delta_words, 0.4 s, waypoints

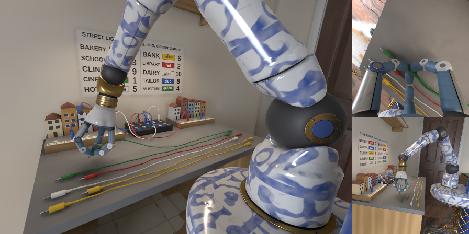R -239 238 448, -22 96 -19, 71 29 64, 9, tips 0 -14 136, 11 4 132, -12 4 132. Base. Camera 279, 1 25 97, 100 -4 0

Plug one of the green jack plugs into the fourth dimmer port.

R right 0 tipaway 0 close 9t500509503i484494487m515494488 B500500499
